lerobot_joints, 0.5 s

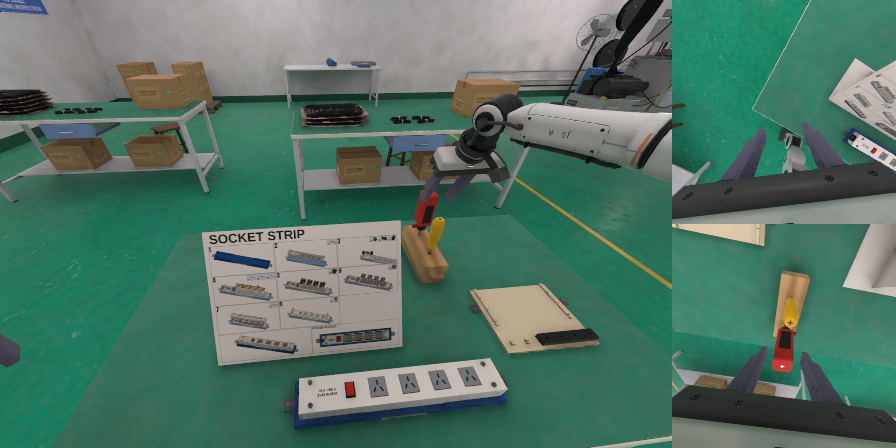R joints 108 52 -112 70 -88 63 -155, 649 -428 1038, 42 -5 -91, 11 99 0, 62. L joints 100 74 -74 119 106 -111 -102, 350 341 1108, 0 0 -100, 51 -86 0, 67. Torso joints 408. Base. Camera 154 -21 1390, 77 -19 -61, -24 -97 0
{"right_j1.pos": 107.7, "right_j2.pos": 52.4, "right_j3.pos": -112.0, "right_j4.pos": 70.2, "right_j5.pos": -87.5, "right_j6.pos": 63.2, "right_j7.pos": -155.4, "right_grip.pos": 48, "left_j1.pos": 100.0, "left_j2.pos": 74.4, "left_j3.pos": -73.9, "left_j4.pos": 119.2, "left_j5.pos": 105.6, "left_j6.pos": -110.8, "left_j7.pos": -101.5, "left_grip.pos": 53, "t1.pos": 407.7, "forward.pos": 0.0, "left.pos": 0.0, "turn_left.pos": 0.0}

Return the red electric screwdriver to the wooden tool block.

{"right_j1.pos": 109.0, "right_j2.pos": 52.8, "right_j3.pos": -111.6, "right_j4.pos": 70.9, "right_j5.pos": -87.3, "right_j6.pos": 65.2, "right_j7.pos": -155.3, "right_grip.pos": 48, "left_j1.pos": 100.0, "left_j2.pos": 74.4, "left_j3.pos": -73.9, "left_j4.pos": 119.3, "left_j5.pos": 105.6, "left_j6.pos": -110.8, "left_j7.pos": -101.5, "left_grip.pos": 53, "t1.pos": 407.8, "forward.pos": 0.0, "left.pos": 0.0, "turn_left.pos": 0.0}
